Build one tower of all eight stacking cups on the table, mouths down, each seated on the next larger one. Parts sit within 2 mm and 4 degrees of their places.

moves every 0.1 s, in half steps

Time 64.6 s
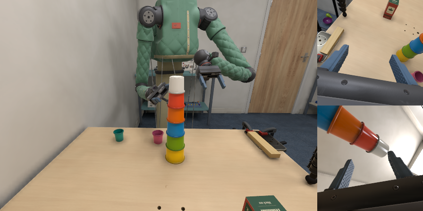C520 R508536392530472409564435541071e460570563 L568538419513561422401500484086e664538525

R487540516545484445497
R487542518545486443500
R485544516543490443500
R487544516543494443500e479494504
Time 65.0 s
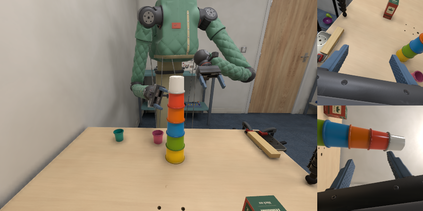C520 R506545395530490405527406518068e449568566 L568538419513561422401500484086e664538525

R487544518543496441500
R487542518541500443500
R487544518543502443500
R486544520543504441500
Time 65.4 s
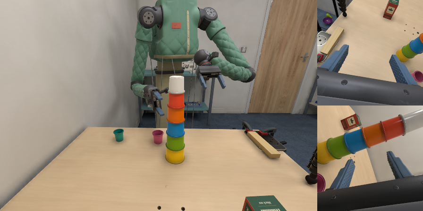C520 R503555399530507405485402488068e449567570 L568538419513561422401500484086e664538525

R484544519541506441500e528504513
R484546519543510441500e544506516
R484544519543512443500
R486546522543514443500
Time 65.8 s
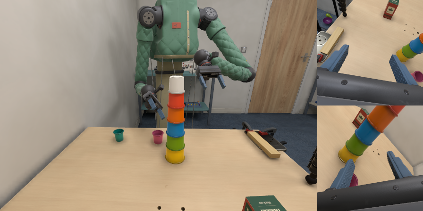C520 R501564403530524408445425463068e456568576 L568538419513561422401500484086e664538525

R484546521540518446500
R484546521540520446500e600508510
R486546522543522445500e605506505
R484546521542524449500e584504499
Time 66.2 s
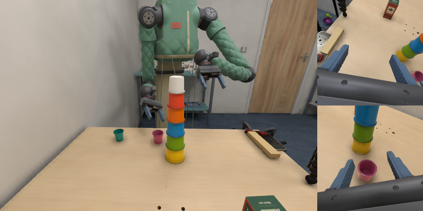C520 R498574407530540413417466456068e474569580 L568538419513561422401500484086e664538525

R486546522540526450500e542502495
R487536518532524459500e501502492
R487526514526520470500e502502490
R492516509515512483500
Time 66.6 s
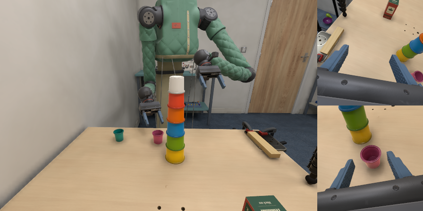C520 R496581410528550418406498466068e478569581 L568538419513561422401500484086e664538525

hold
hold
hold
hold
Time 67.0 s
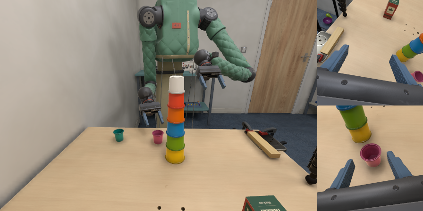C520 R496582411528551419406500467068e480569581 L568538419513561422401500484086e664538525

R503518486
R508538469500500500497
R515556454e553508447
R515562450502500500497e558508441
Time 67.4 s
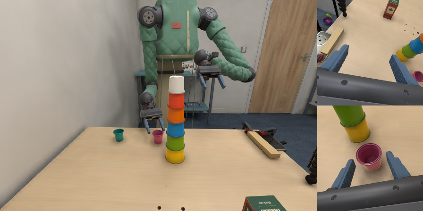C520 R498591403528551419406500467062e483570576 L568538419513561422401500484086e664538525

R516550460
R506530477
R502514490
hold
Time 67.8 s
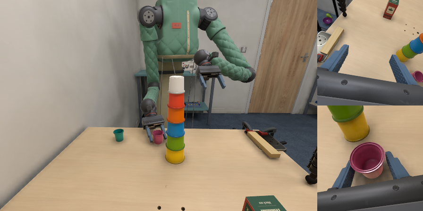C520 R500597398528551419406500467063e487570570 L568538419513561422401500484086e664538525

hold
R498498502500500500497
hold
hold
hold
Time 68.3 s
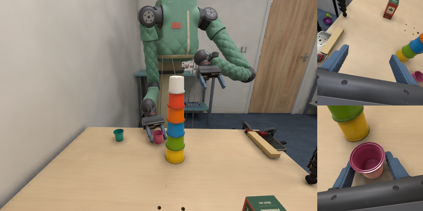C520 R500597398528552419406500467060e487570569 L568538419513561422401500484086e664538525

hold
R498498502500500500497
hold
R498498502500500500497
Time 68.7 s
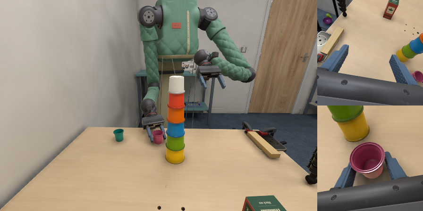C520 R500597398528552419406500467053e487570569 L568538419513561422401500484086e664538525

hold
R498498502498500500497
hold
R498498502500500500497
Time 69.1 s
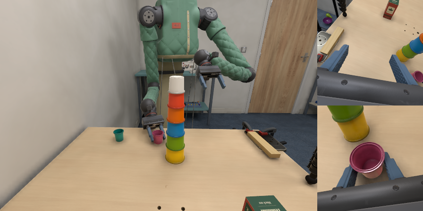C520 R500597398528551419406500467048e487570570 L568538419513561422401500484086e664538525

hold
R500498500500500500497
hold
hold
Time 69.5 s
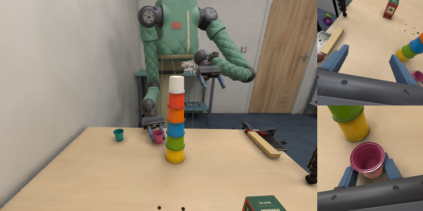C520 R500597398528551419406500467047e488570570 L568538419513561422401500484086e664538525

hold
hold
R498480502
R498458502
R500428502493494507500e492502490
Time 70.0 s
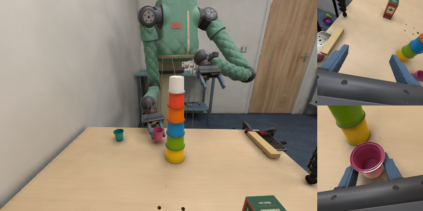C520 R500591398528551419406499467047e489570570 L568538419513561422401500484086e664538525

R501408504485488517500e467502492
R501398504477480526500e442502493
R505398505471476533500e428502491
R505400507468476539500e414500490
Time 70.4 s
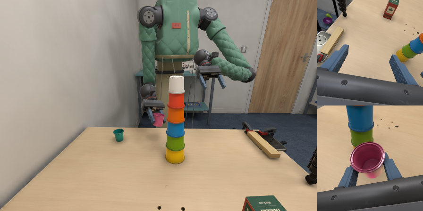C520 R501570399530543415414473456047e478571570 L568538419513561422401500484086e664538525

R507404507466476539500
R509404508466478539500
R507404507466480539500e417492475
R507400507464480540500
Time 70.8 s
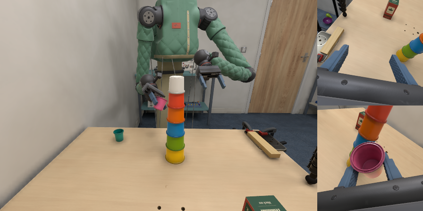C520 R503550400533531411434440455047e460569569 L568538419513561422401500484086e664538525

R505402507464482540500
R507406505464484542500
R508406503461484544500e423484453
R508410501461486544500e424482449
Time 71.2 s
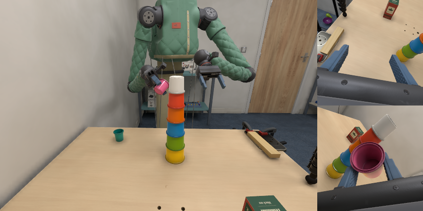C520 R505531401536517408463413469047e443566563 L568538419513561422401500484086e664538525

R507414497461490546500e433482445
R509418494459492547500
R510422492456494549500
R510426488456496551500
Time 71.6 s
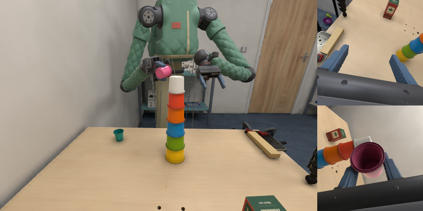C520 R507514400537502407498400497047e431563553 L568538419513561422401500484086e664538525

R510436481456500551500
R511444476454504552500e481490439
R511452472451506554500e491492441
R512462468453508554500
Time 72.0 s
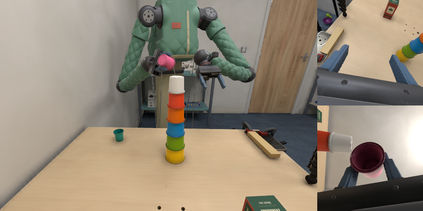C520 R510503394536486408536411528047e426560543 L568538419513561422401500484086e664538525

R511470461453512554500
R514480456454516552500
R515490454454520550500
R515494452456524551500
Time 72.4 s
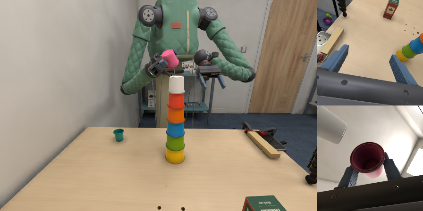C520 R513500384534469411570445546047e435563536 L568538419513561422401500484086e664538525

R513494452456526551500
R513496452456528549500
R513502454459528547500
R512512459466526539500
